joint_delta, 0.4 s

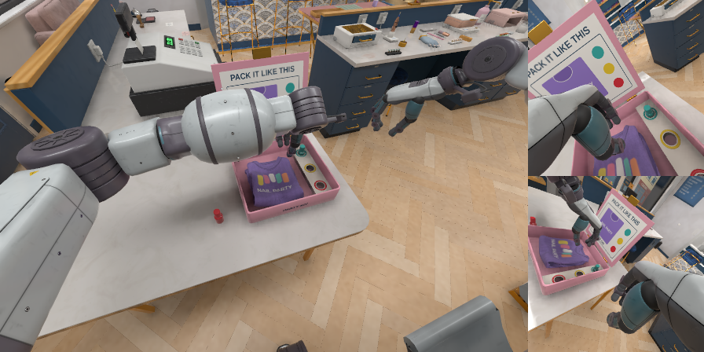R joints 105 100 -87 111 104 -50 -25, 545 -565 213, 0 0 -100, 87 50 0, 25, tips 21 35 154, 30 81 155, 6 81 154. L joints 99 3 -89 99 37 -93 90, 639 -273 140, 2 -1 -100, -100 7 -2, 31, tips 21 -32 153, 30 -83 154, 6 -84 155. Torso joints 468. Base. Head -20 52. Camera 193 -26 621, 58 -21 -79, -34 -94 0

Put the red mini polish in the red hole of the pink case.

R500500501500499499501500t500500500i500500500m500500501 L499580497604506504489502t500500500i500499500m500500500 B500500500 E501500
